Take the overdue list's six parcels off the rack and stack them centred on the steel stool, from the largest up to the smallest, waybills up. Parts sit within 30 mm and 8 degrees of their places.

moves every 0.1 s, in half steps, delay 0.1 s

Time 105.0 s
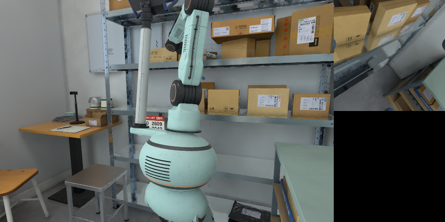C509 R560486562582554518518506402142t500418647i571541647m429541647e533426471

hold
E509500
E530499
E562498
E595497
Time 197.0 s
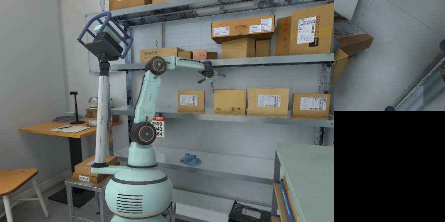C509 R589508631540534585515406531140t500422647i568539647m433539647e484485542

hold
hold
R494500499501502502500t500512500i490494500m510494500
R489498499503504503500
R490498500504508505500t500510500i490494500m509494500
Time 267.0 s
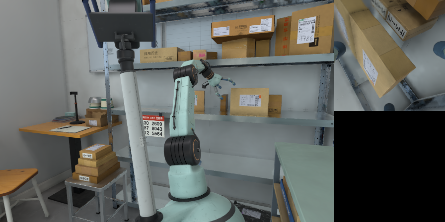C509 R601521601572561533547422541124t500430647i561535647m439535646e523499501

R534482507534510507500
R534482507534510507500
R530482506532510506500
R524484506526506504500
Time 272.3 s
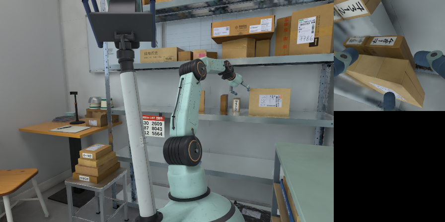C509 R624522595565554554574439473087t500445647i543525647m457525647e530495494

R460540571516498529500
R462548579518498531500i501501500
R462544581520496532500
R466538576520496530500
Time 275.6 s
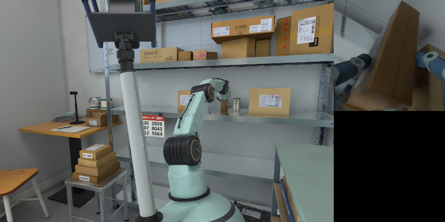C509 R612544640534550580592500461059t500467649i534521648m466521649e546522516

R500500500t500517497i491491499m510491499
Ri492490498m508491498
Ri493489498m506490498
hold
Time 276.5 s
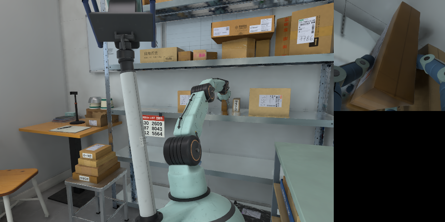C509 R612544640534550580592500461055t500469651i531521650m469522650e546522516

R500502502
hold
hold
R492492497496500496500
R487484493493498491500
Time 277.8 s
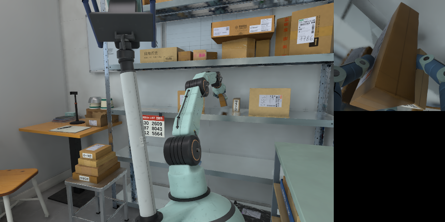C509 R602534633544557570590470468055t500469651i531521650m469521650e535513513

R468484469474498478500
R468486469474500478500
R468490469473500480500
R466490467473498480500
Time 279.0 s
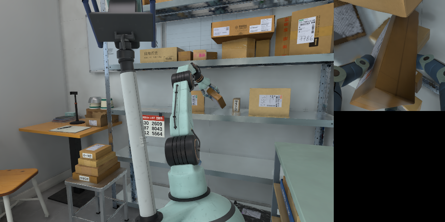C509 R580529613569565532566425508055t500469651i531521650m469521650e517505509

R458502471469498482500
R456502473471500482500
R452502474471500482500
R450502476469498482500
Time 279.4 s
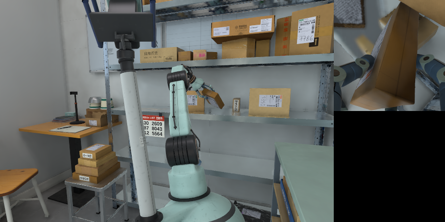C509 R570529606577561519556421526055t500469651i531521650m469521650e511505509

R447504480469496484500
R445504482471496484500
R445506486473494482500
R443506490475492482500
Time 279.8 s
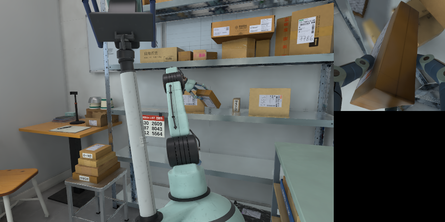C509 R559529602584554509545423545055t500469651i531521650m469521650e505507510

R438506491475492484500
R434508493473492484500
R428512494471490480500
R422512496471486480500
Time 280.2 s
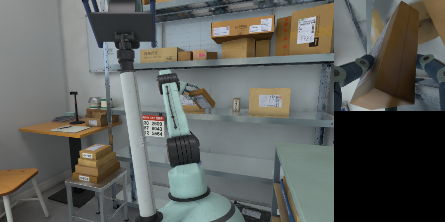C509 R545531600589544505532429563055t500469651i531521650m469521650e498509511

R422512498473486480500
R426514498475486480500
R426518498475486480500
R426520496475488482500
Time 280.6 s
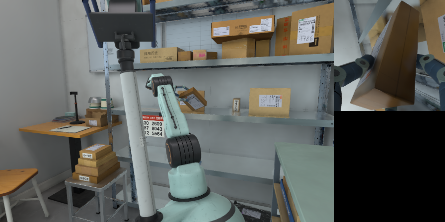C509 R529533600594532507515440579055t500469651i531521650m469521650e490512511

R424522498473486482500
R428524498475486480500
R442520498481488483500
R458516499485492489500
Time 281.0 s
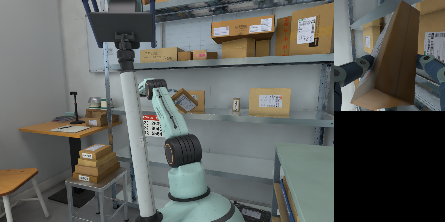C509 R513538600597521512499455589055t500469651i531521650m469521650e483516512

R478508498492496495500
R494502500498498498500
hold
hold
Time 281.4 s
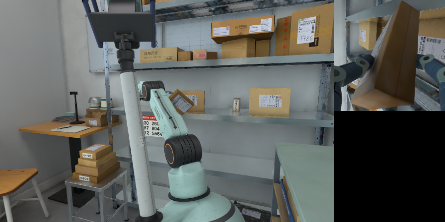C509 R509539600597519514494460591055t500469651i531521650m469521650e481516512

hold
R500500500
R492504499498498498500
R478512498492496495500
R460520499485492493500
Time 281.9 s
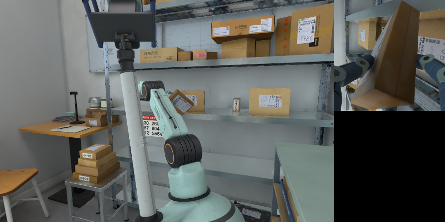C509 R507541600597518515493462592055t500469651i531521650m469521650e480517512

R442528498479486488500
R430534497475482486500
R420540494473480484500
R412546493471478484500
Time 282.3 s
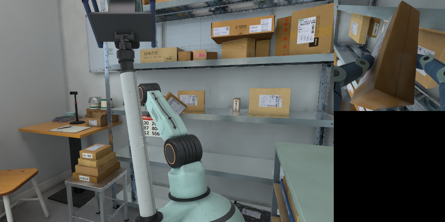C509 R492548600596513524478481596055t500469651i531521650m469521650e474520511

R406548493469476482500
R404554493467472479500
R406554493468472477500
R408552493470472478500
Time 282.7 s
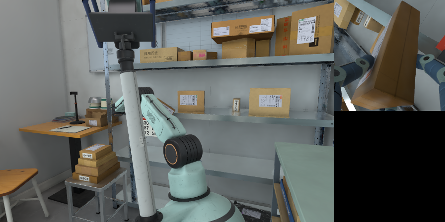C509 R472559600591507540459508591055t500469651i531521650m469522650e464526509

R414550493471472480500
R416550496473470480500
R420548496476470478500
R418552498476468474500
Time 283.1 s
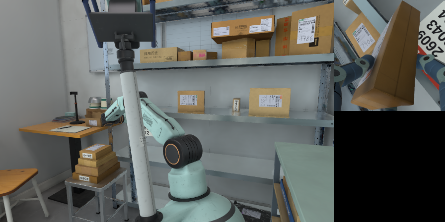C509 R453570600581504558444533576055t500469651i531521650m469522650e457530506

R414554497474468472500
R412554497474466470500
R410554497476464468500
R406556495479462466500
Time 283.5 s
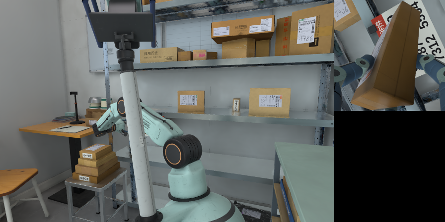C509 R433582600565502576438559552055t500469651i531521650m469522650e450537504

R404560493479460462500
R404558491481460460500
R405558489483460461500
R407556487487460459500
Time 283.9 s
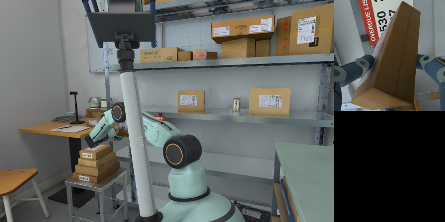C509 R412595599541500591447582523055t500469651i531521650m469522650e444544501

R407556483489460459500
R409556483489460459500
R411556481491460459500
R417554482493462461500
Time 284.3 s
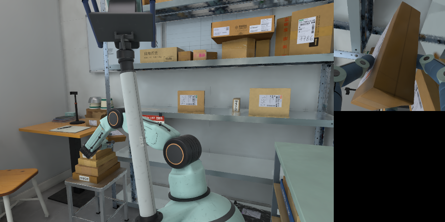C509 R391607596512501599471596503055t500469651i531521650m469522650e440550499

R431546483496468468500
R441538483500474474500
R449534484502478478500
R457534487502482480500
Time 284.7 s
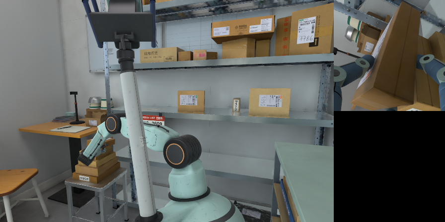C509 R377617592492503600492600497055t500469651i531521650m469522650e438557498

R469532490501486486500
R481530492501490490500
R488528497500494494500
R496522500
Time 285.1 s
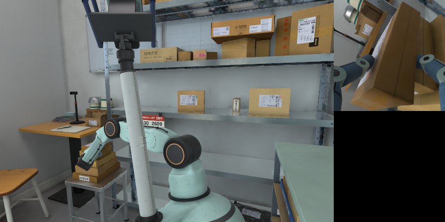C509 R371624591485504599501600496055t500469651i531521650m469522650e436562497

R500510500502498500500
hold
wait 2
Rt500485499i516509500m484509500
Rt500486499
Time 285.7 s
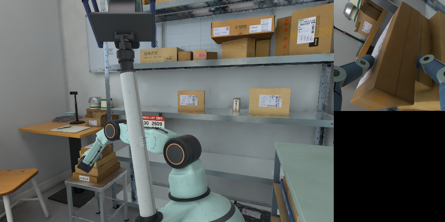C509 R371625591484503599501600497055t500469651i531522650m469522650e436563497

Ri516509500m484509500
Rt500486498i516509499m484509499
Rt500489497i511504497m489505497
Rt500495498m493502497
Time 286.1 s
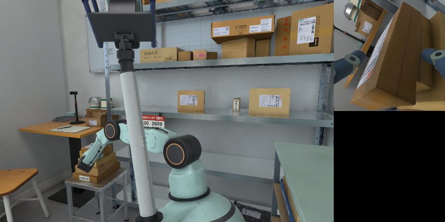C509 R371625591484503599501600497096t500451649i550532651m449532650e436563497

Rt500501498i504500497m497499497
Rt500503499i501499498m499498498
Rt500503499m500499499
hold
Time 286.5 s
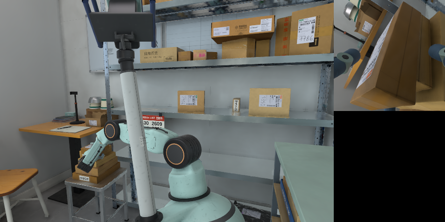C509 R371625591484503599501600497101t500451647i555532647m445532647e436563497

hold
R503504490
R503508482
R504504476498498500500
R506498474496496500500
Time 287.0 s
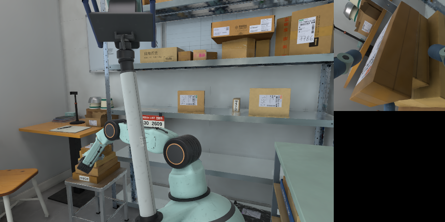C509 R371626588484503599502600497101t500451646i555532647m445532647e436562497

R508494481494492500500
R507494488492488497500
R508490497488482495500
R510484503485476493500
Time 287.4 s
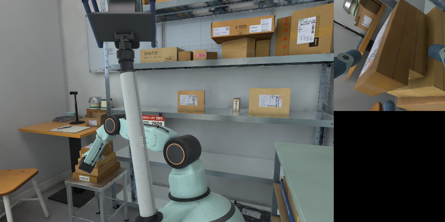C509 R373625584476508597503600492101t500451646i555532647m445532647e439552497

R512482507483472493500
R511482511481470492500
R509482515483472493500
R505484516484476495500
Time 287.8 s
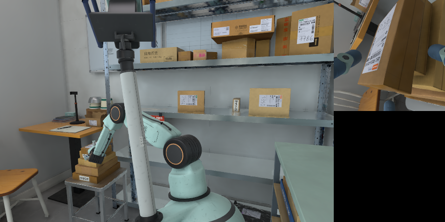C509 R374621586458522588511598481101t500451646i555532647m445532647e447538501

R496488520488484495500
R490490523494490498500
R488490529
R487488535
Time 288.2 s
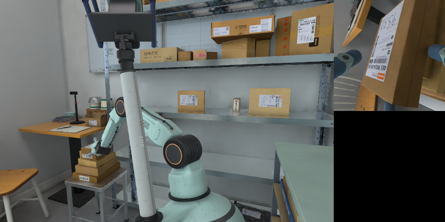C509 R373619590450529581516596475101t500451646i555532647m445532647e450536504

R487486539
R487486541i500499500
R485486543i500498500m501499500
R485488543m502498500
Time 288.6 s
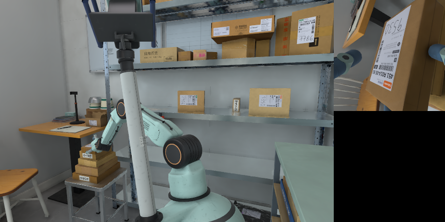C509 R371616599449529581515596475102t500451646i555532647m444532647e451540506

R487492535i499498499
R490494527500502500500i498499499m503497500
R495498516
R500498506i498501500m502499501
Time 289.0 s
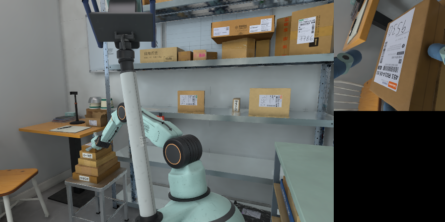C509 R368615606450530581515596475100t500451646i555531646m445531646e450544508

Ri498502501
Ri500501501m501501501
Rm500502501
Ri501500500m499502500
R500500498t500497500i495496500m504498499
